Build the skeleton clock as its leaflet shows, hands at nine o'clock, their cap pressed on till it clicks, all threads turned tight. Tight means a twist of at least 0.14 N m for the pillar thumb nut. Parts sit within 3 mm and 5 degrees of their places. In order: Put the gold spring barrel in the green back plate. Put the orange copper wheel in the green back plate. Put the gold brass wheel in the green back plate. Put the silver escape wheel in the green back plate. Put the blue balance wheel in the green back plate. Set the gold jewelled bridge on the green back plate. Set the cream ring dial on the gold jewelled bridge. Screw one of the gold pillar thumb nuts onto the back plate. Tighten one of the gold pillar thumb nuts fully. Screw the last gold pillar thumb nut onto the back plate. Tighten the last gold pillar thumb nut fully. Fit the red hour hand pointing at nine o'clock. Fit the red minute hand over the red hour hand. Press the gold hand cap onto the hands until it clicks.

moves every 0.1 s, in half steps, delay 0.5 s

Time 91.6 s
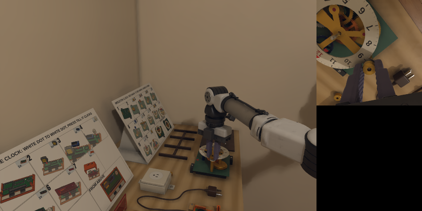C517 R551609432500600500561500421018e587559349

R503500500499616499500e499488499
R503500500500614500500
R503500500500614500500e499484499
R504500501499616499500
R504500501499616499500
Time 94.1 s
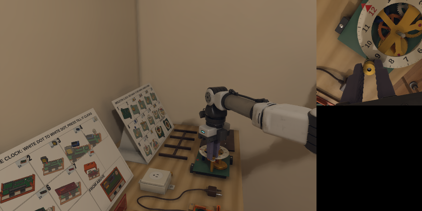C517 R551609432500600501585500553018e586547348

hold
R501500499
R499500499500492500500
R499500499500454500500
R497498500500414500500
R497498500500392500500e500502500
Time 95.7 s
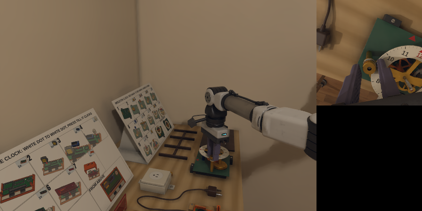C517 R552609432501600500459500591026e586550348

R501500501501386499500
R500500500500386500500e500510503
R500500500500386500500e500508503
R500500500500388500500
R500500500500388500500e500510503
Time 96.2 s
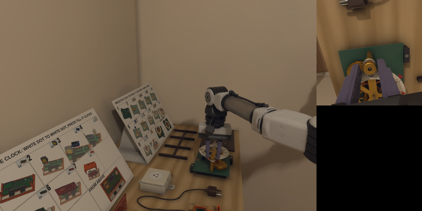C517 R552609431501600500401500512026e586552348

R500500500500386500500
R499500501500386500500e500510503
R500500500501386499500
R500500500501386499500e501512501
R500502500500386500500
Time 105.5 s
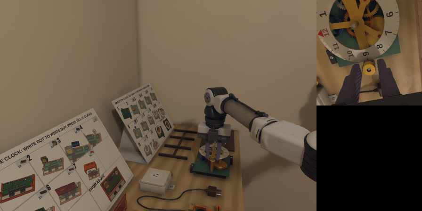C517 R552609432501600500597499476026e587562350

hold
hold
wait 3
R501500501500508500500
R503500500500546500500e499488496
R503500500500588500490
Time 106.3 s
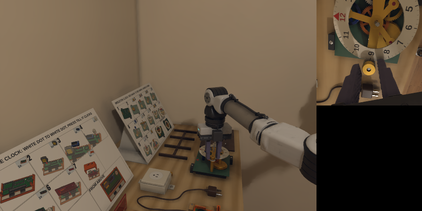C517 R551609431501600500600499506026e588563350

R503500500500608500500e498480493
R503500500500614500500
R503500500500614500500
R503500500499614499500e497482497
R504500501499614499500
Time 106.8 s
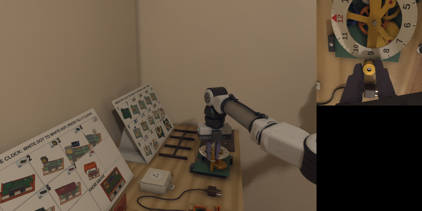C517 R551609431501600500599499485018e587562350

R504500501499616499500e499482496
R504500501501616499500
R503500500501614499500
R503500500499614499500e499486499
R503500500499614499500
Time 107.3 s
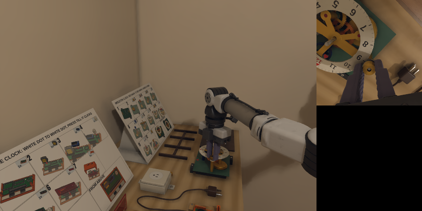C517 R551609431500600500549500413018e587558349

R504500501499614499500e499486499
R504500501500614500500
R504500501500616500500e499486499
R504500501500616500500
R504500501499614499500
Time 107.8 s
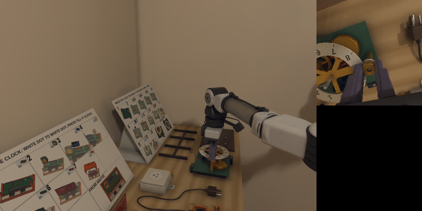C517 R551609431500600501451501413018e587555348

R504500501499614499500e499492501
R506500500500616500500
R506500500501616499500e500486497
R506500500500614497500
R506500500499614499500
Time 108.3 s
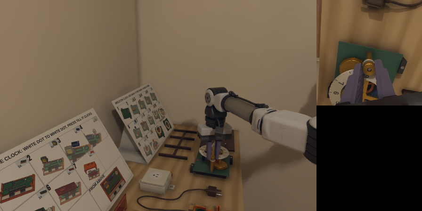C517 R551609431500600501400500497018e586552348

R506500500499614499500e500496500
R506500500499614499500
R506500500500616497500e499490501
R506500500500616497500
R506500500499614499500
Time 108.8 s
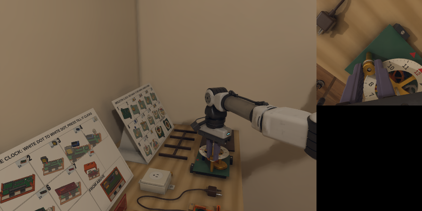C517 R551610431500600501445500584018e586550348

R506500500499606499500e499492501
R506500500499570499500
hold
R506500500500506497500
hold
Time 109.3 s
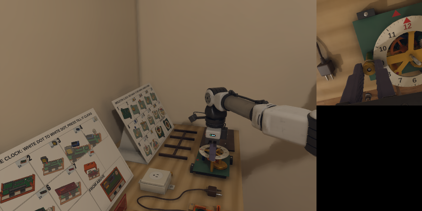C517 R551610431500600501543499590018e586548348

hold
R506500500500500497510
R506500500500500497508
hold
hold
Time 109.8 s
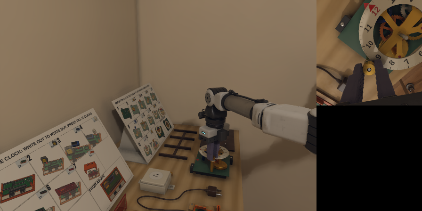C517 R551610431500600500582500558018e586547348

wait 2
R499500499500492500500
R499500499500454500500
R500498500500412500500
R499498501500390500500e499502504
R499500501500388500500
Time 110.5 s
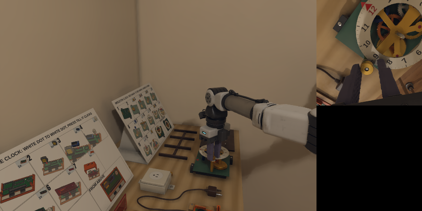C517 R552610432501600500582499557026e586547348

R499500499500388500500e500500500
R500502500500386500500
R500498500500386500500
R500500500500386500500e499504504
R500500500500386500500
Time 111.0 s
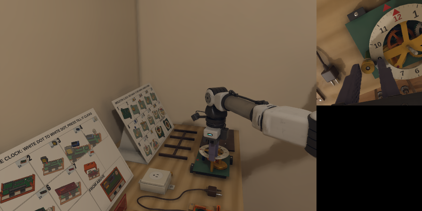C517 R552609432501600501542499591026e586548348

R500500500500386500500
R500500500500386500500e499506504
R500500500499386499500
R500500500500386500500e499506504
R500500500500386500500
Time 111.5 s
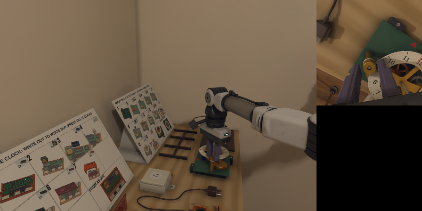C517 R552609431501600501445500583026e586550348

R500500500500386500500e501506499
R500500500500386500500
R500500500500386500500e500510503
R499500501500386500500
R499500501500386500500e500510503
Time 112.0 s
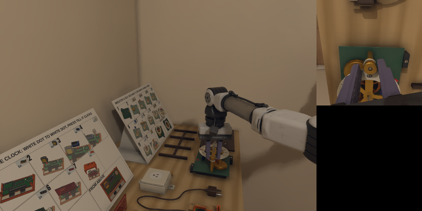C517 R552609432501600500400501495026e586552348

R500500500500388500500
R500500500500388500500e501512501
R500500500501386499500e501512501
R500500500500386500500
R500502500500386500500e503514500
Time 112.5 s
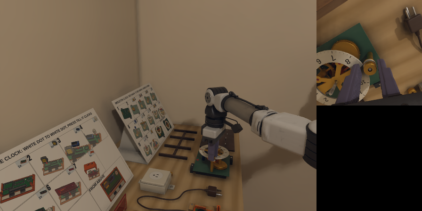C517 R552609432501600500462500408026e587555349

R500502500500386500500
R500500500500386500500e503514500
R500500500500386500500
R500500500500394500500e501514504
R500502500500432500500
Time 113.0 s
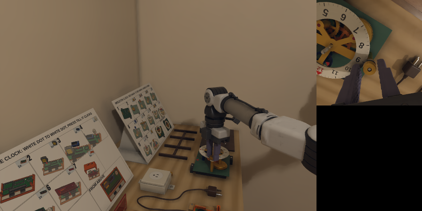C517 R552609431501600500551500414026e587558349

R500500500500474500500
hold
hold
R500500500500500500486
hold
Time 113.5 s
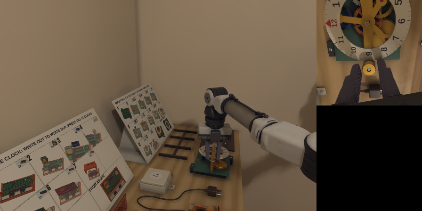C517 R551609432501600501600499497026e588562350

hold
hold
hold
hold
R501500499500508500500
R501500499500544500490
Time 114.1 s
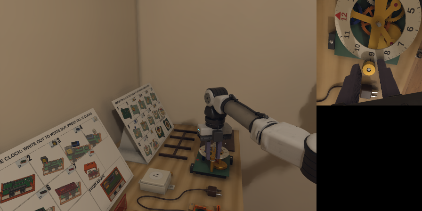C517 R551609432501600501600499509022e588563350

R503500500500584500500e499486496
R503500500500604500500
R503500500500608500500e497480497
R504500501500610500500
R504500501500610500500
R504500501499610499500e499484496
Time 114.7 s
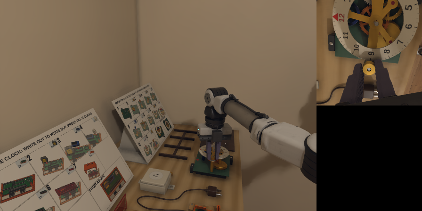C517 R551609431501600501599499488018e588562349

R504500501499610499500
R504498501499610499500
R504498501500610500500e499486499
R506498500500610500500
R506498500499610499500
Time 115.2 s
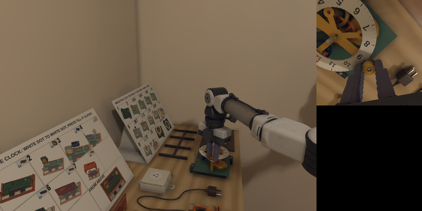C517 R551610431500600501555500416018e587559349

R506500500499610499500e499488499
R506500500500610497500
R506500500499610499500e499486499
R506500500499610499500
R506500500499610499500
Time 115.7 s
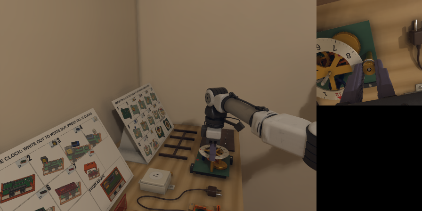C517 R551610431500600501461500408018e587555348

R506500500499608499500e499492501
R506500500499608499500
R506500500499610499500e500488497
R506500500500610497500
R506500500500610497500e499492501
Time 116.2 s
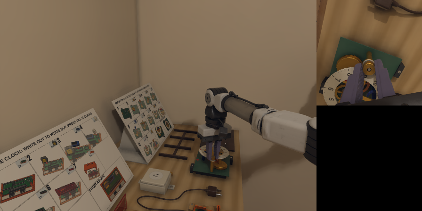C517 R551610431500600500402500482018e586552348

R506500500499610499500
R506500500500610500500e499490501
R506500500499610499500
R504500499500604497500
R503500500501568499500
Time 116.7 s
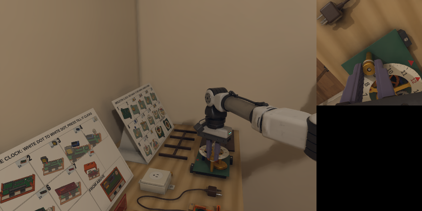C517 R551610431500600500430500571018e586550348

R499500501500526500500
R499500501
R499500501500500500500
hold
R499500501500500500514
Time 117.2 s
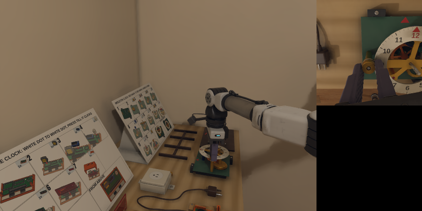C517 R552610431501600500525499597019e586549348

hold
hold
hold
hold
hold
R497500500500496500500
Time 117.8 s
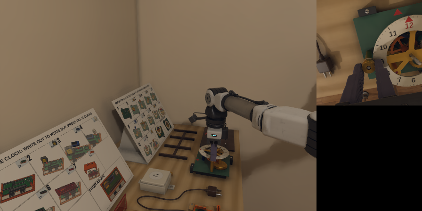C517 R552610431501600500530500595018e586549348

R489496500500484500500
R477494500501470501500e496490507
R470492502501462501500
R470492502500460500500
R470492502500462500500
R469492501500462500500
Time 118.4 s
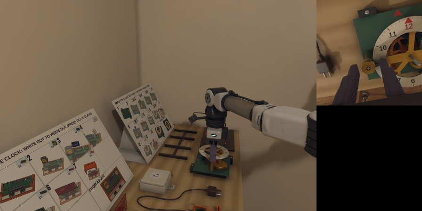C517 R552610431501600500529500596032e586549348

R469490501500460500500
R470492502500460500500
R470492502499462501500e493490516
R470492502499462501500e495492514
R470492502501462501500e493492516
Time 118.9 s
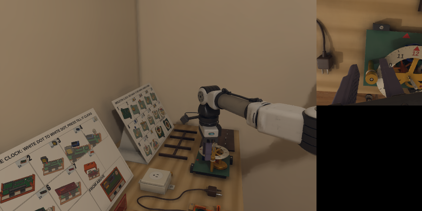C517 R545608432501600500498500600032e585548351

R470492502501460501500
R469492501500460500500
R470492502500462500500
R470492502500462500500
R470492502499462501500
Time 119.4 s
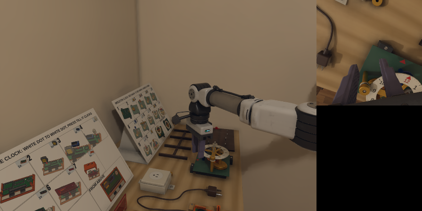C517 R537606432501600500463500593032e583547355

R470492502499462501500
R470492502500460500500e493492521
R469492501501460501500e495488517
R469492501500462503500
R469496501499462501500
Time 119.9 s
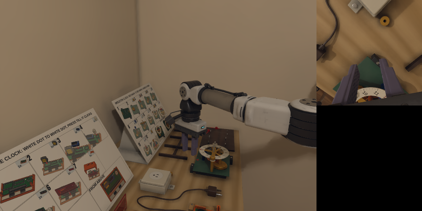C517 R529604433501600501433500574032e582546359

R470502502500462500500
R472514501500462500500
R473526502500464500500
R482538502500476500500
R490540502499488501500
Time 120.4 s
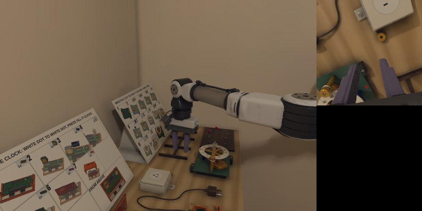C517 R521602433500600500411500546032e580544365

R497526500
hold
hold
hold
R497520500e500504503
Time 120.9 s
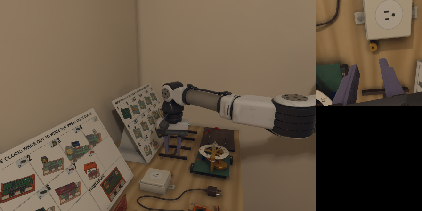C517 R514607434500600500401501516032e579548372

R494544500503500500500e501512501
R493560499e501526504
R493562499
R494554500
R497542500
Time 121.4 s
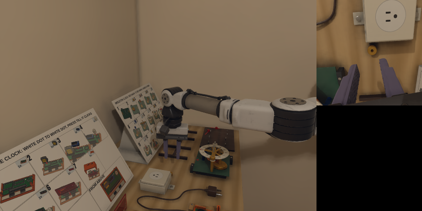C517 R514610434500600499401500515032e579549372

R500534500
R500528500
R500518500
hold
hold
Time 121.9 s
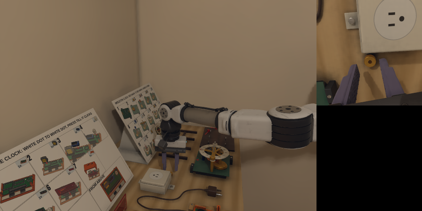C517 R512623434500600501401500515032e579555374

R500500500500500500480
R500498500
hold
hold
R500498500
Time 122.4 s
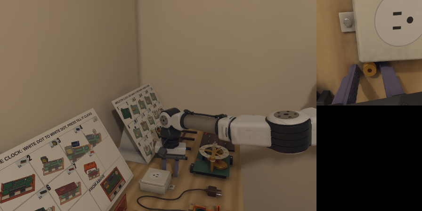C517 R512629434500600501401500515032e579558374

hold
hold
R500500500500500500490
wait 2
R500480500
R501460501500498500500
R509446505500492500500e497468492
R521444512500482500500
R533454521500472500500
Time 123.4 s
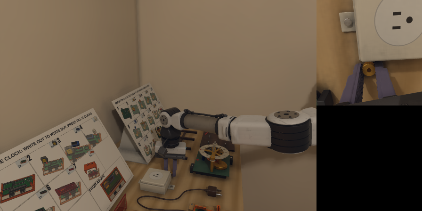C517 R512628434500600501401500515019e579558374

R541470523500464500500
R544476526501462499500
R546476527501462499500
R546476527501460499500e501488490
R544478526500460500500e499484496
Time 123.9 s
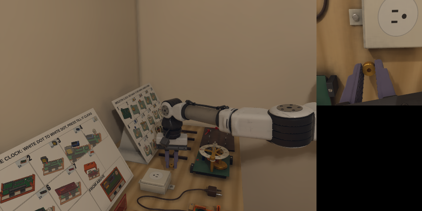C517 R514618435499600501400499509019e579553372

R544478526500462500500
R544476529501462499500
R546476527501460499500
R546478527501460499500
R546478527500462500500
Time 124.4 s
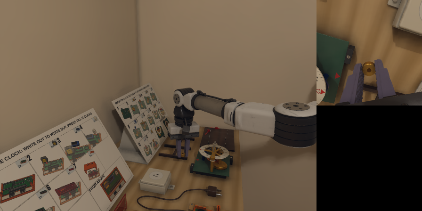C517 R526611441499600501403500475019e580550369

R546478527501462499500e499490504
R546476527501462499500e499486504
R546476527501460499500e497488509
R546478527500460500500e497494511
R543478527500460500500e497490511
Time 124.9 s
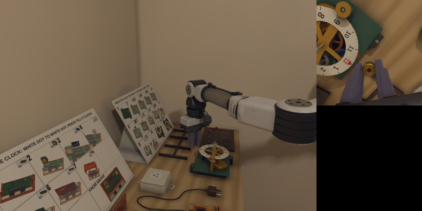C517 R537605448499600501418500443019e579549368

R546480527501462499500
R546490527501462499500
R542510526501464499500
R536532523500468500500
R523544514500480500500
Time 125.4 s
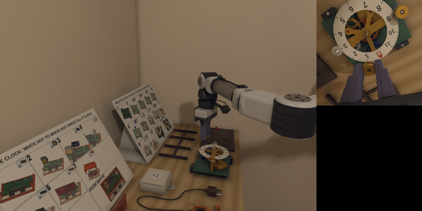C517 R549599455499600501443500418019e579546370

R510542507e501518501
R503528500e501510499
R500510500500500500500e500500500
hold
hold
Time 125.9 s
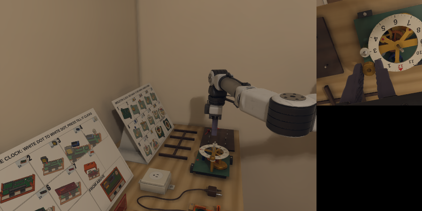C517 R560600462499600501473500404019e578547373

R499502499500500497500
R496504499
R497508500500500497500
R500510500
R500510500
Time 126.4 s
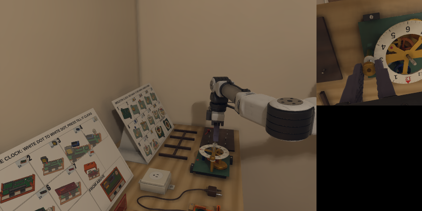C517 R562606463499600501477501403019e579550374

R500508500
hold
hold
hold
R500506500
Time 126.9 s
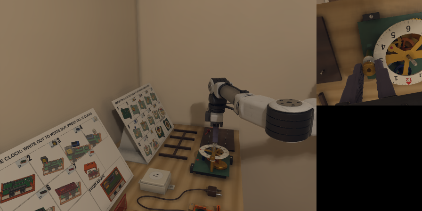C517 R561607463501600501477501403019e579551374

R500512500500506500500
R500510500500542500500
R500504500500580500500e499494504
R500502500500600500500
R501502499500604500500
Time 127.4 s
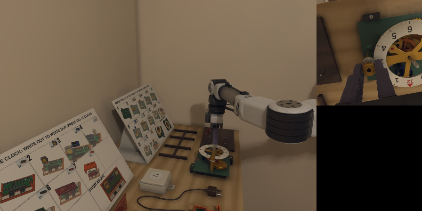C517 R561608463501600501477501403019e579551374

R501502499500604500500e500494497
R501502499500604500500
R499502499500606500500e500492497
R499502499500606500500
R499502499501604501500e500494497
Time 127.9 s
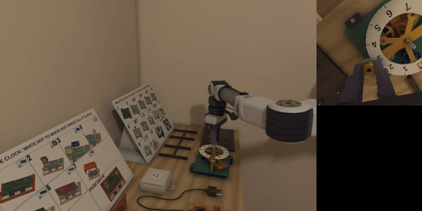C517 R561610463502600500428501431019e579551374

R499500499501604501500
R499500499500604500500e500494497
R499500499500604500500
R499500499501604501500e500494497
R499500499501604501500
